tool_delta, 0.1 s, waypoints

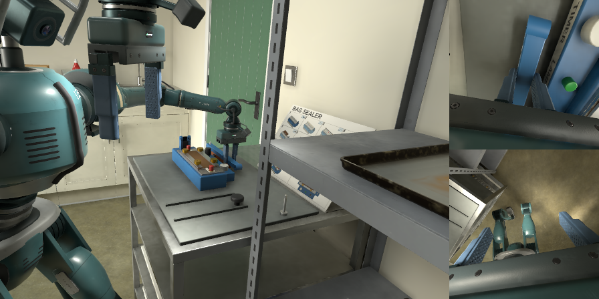R -116 98 408, 0 100 0, -21 0 -98, 110. L 45 428 1176, 0 100 1, -90 0 -43, 25. Base. Camera 481, 2 31 95, 100 -5 0

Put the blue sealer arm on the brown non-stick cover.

R500500499 L500500460500500500475 B500500500
